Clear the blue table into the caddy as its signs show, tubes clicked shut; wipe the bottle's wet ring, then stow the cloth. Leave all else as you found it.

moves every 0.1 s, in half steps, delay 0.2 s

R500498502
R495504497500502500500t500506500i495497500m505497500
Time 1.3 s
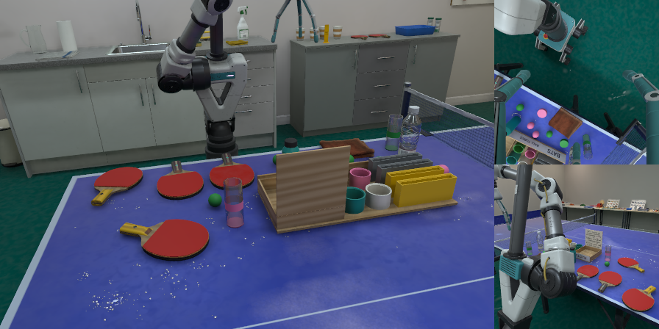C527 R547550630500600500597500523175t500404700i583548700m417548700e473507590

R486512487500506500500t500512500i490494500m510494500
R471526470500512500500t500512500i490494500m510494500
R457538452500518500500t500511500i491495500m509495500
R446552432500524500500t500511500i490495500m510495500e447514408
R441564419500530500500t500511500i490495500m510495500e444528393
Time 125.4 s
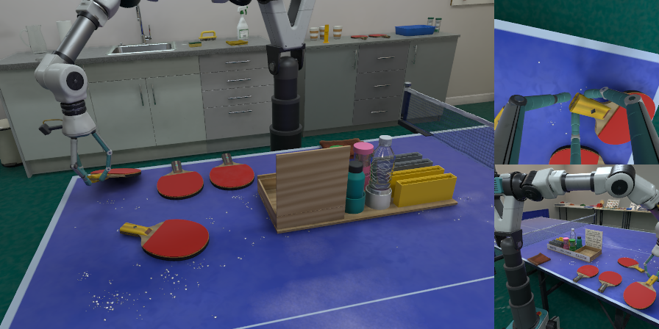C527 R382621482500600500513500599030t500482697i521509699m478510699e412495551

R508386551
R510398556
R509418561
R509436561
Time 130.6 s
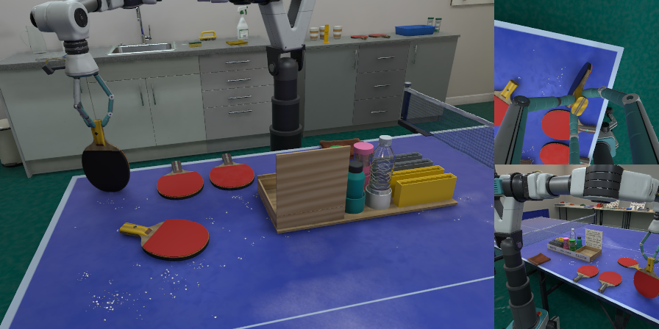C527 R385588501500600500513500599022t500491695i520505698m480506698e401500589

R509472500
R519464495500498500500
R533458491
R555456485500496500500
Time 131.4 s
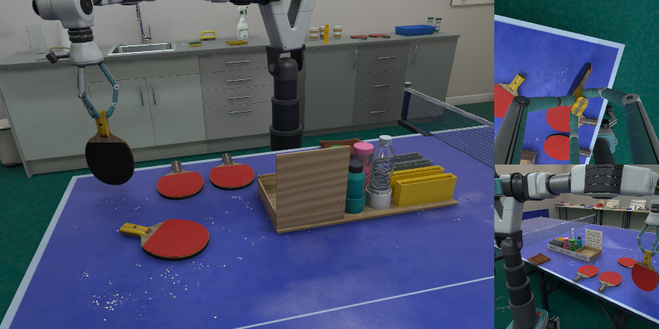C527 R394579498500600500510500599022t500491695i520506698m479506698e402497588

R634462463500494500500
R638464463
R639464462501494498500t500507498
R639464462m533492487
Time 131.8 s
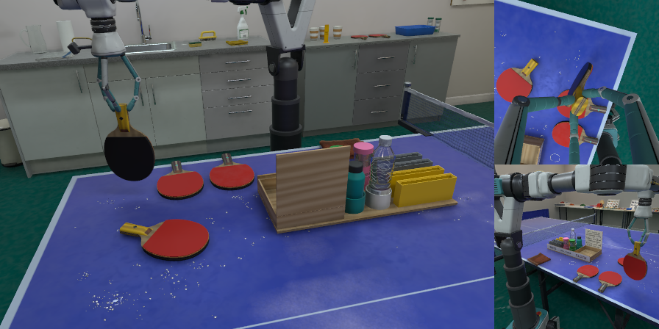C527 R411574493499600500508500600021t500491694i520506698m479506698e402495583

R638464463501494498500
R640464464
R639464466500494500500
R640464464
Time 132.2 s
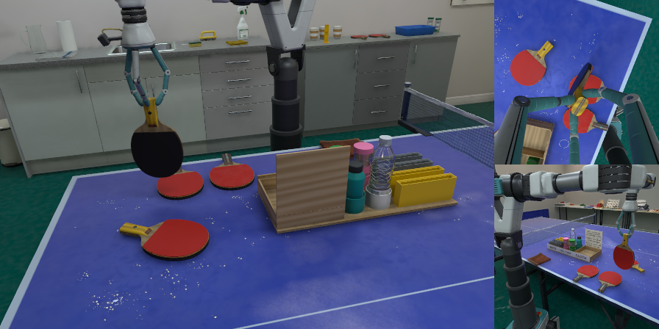C527 R436568486500600500505500600021t500491695i520506698m479507698e405495568

R639464466500496500500
R639462466500496500500m534492487
R640462469500496500500i466492487
R639460471498494499500
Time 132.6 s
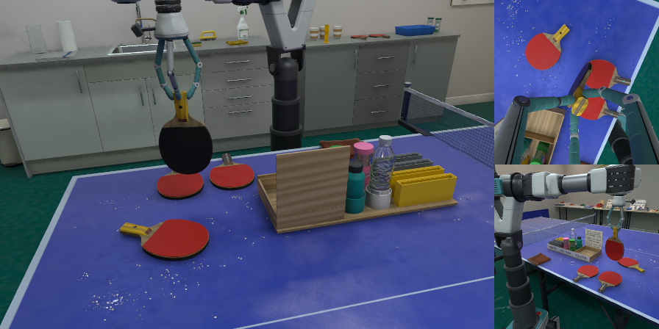C527 R459563479500600500502500600021t500491695i520506698m479507698e412497552

R639460471t500506498i466493487e567510402
R639460471498496499500
R639460471500496500500
R638458472500496500500
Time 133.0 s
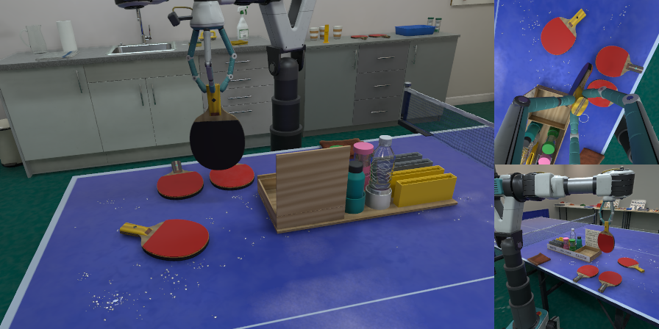C527 R479558474500600500500500600021t500491695i520506698m480507698e420499539

R638456472500496500500
R637456474498496499500
R637454474498496499500
R637454474498496499500
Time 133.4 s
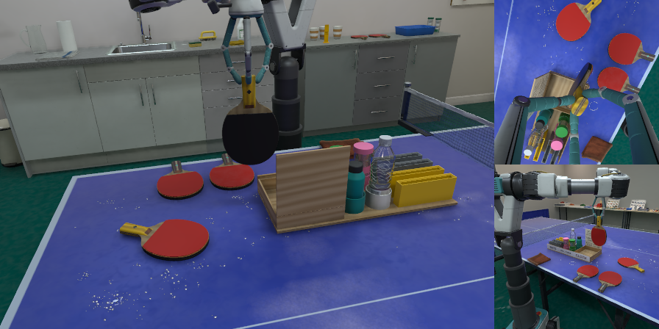C527 R504552468500600500497500600021t500491695i520506698m480507698e439501519

R637454474500496500500
R637454477500496500500
R637454477500496500500t500505498
R637456477498496499500
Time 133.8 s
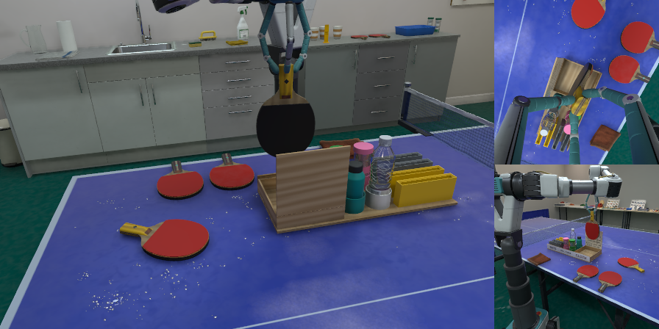C527 R524546464500600500495500600021t500491695i520506698m480507698e453500510

R637456477498496499500
R637462477498496499500e617410481
R640466476498496499500e614364498
R639472473497496501500
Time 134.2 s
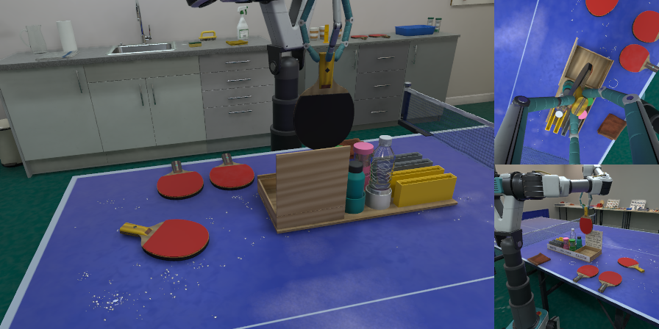C527 R549539459500600501493499600022t500491695i520506698m480507698e480495501

R640476472497496498500t500505499i465493487
R642492477497494498500
R641510483i466493487
R635526496498494499500
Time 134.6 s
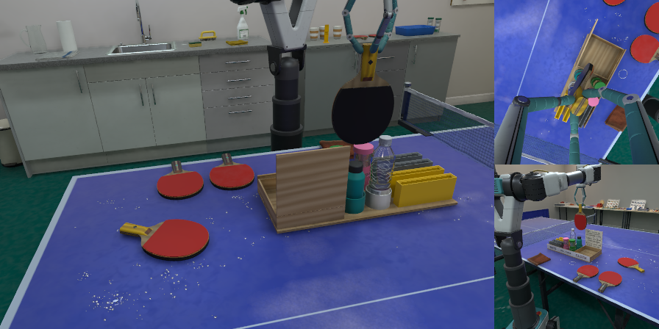C527 R569535455499600501490499599022t500491695i520506698m480507698e496480501

R631540508498492499500
R625554523498492499500
R617564532498492499500
R601574541498494499500
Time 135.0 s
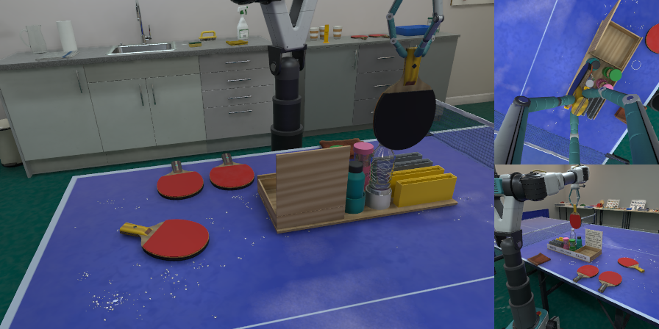C527 R595540453500600501486499599022t500491695i520506698m479507698e526482505

R585576548498494499500i465493486
R565574551
R548568548498496499500m534493487
R533554539t500504498i466494487
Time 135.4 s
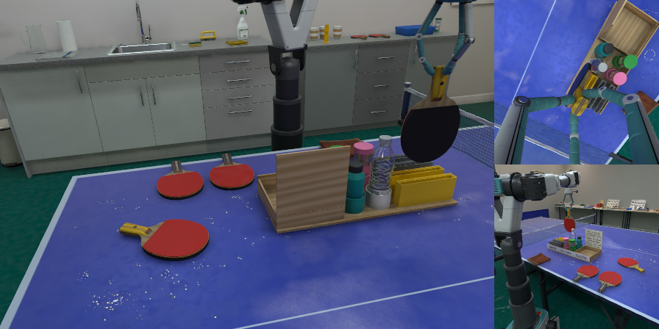C527 R610551458500600500482500598022t500491695i520506698m479507698e536487508

R521542532
R512524523500498500500
R506514517
R503504511t500504499
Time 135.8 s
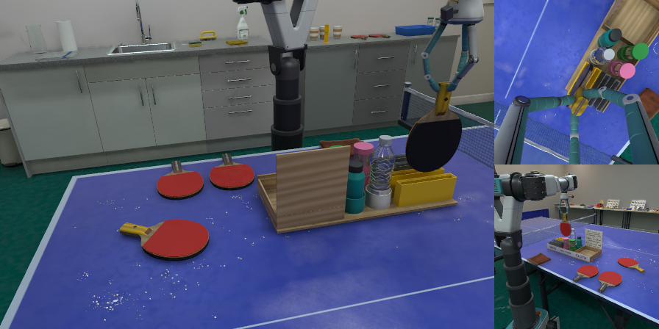C527 R617563464500600500481500598022t500491695i520507698m479507698e539493509

hold
hold
hold
hold
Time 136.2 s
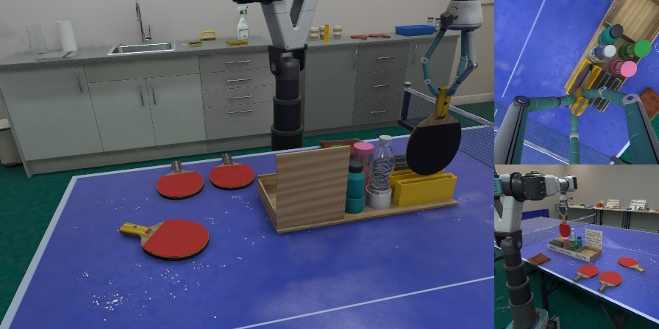C527 R618564465500600500480500598022t500491695i520506698m479507698e539493509

hold
R497496505m535493487
hold
Rm534493487
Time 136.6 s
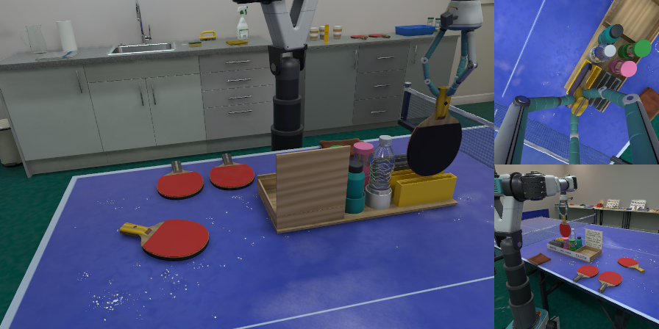C527 R618564465500600500480500598022t500491695i520506698m479507698e539493509

hold
hold
R500498504m535493487
R501500503
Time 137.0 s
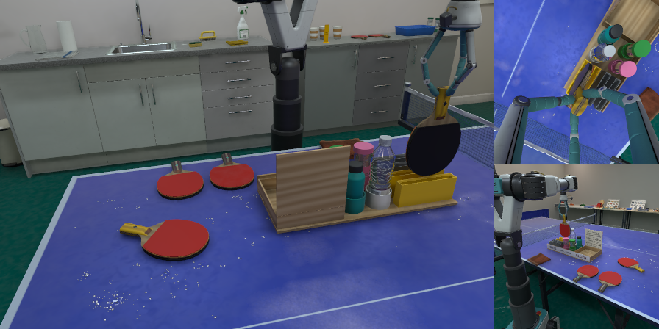C527 R618564466500600500480500598022t500491695i520506698m479507698e539493509

R501506503
R502512501t500503499
R502516501
R501516503500502500500
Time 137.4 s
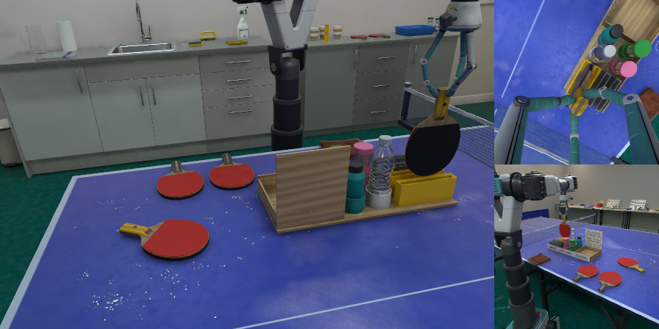C527 R618565465500600500480500598022t500491695i520506698m480507698e539494509

R501512503m535494487
R500508504
hold
hold
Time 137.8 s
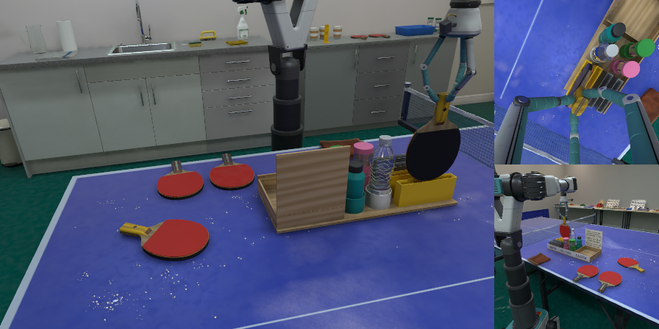C527 R618568465500600500481500598022t500491695i520506698m480507698e539495509

hold
hold
R499506506
R500520509498500499500
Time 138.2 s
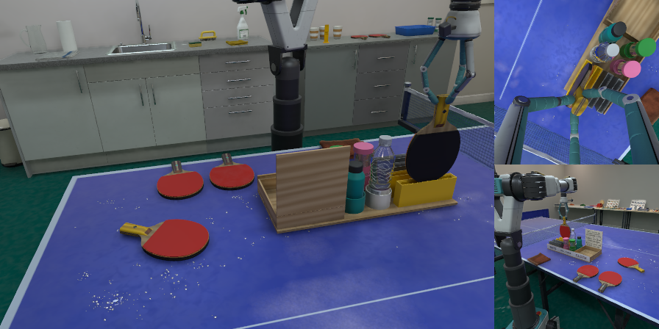C527 R618569465500600500481500598022t500491695i520506698m480507698e539496509

R498540512496500500500
R499552513
R498558515496500500500
R498556515496500500500
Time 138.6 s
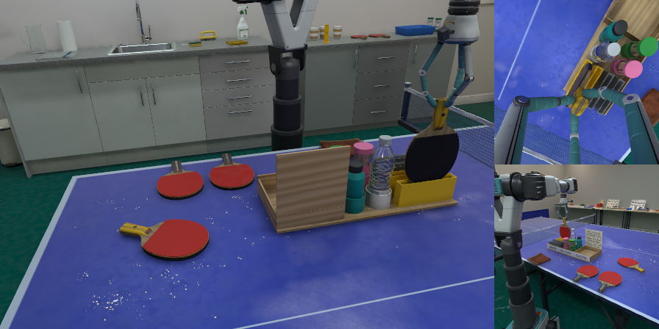C527 R618574466500600499481501598022t500491695i520506698m480507698e538498508

R499544513496500500500
R499534511496500500500t500502500i474495491m525492491
R500520509t500501500i491499498m509498498
R499510506t500499500i501500500m500501500
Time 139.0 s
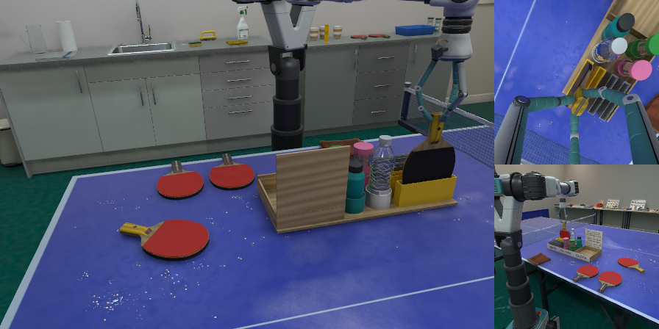C527 R618583467500600496481504598022t500491695i520506698m480507698e536502507

R500502504i501501500m499502500
Rt500498500i501501500m499501500
Rt500497500i501502500m499502500
Rt500491501i504504500m496504500
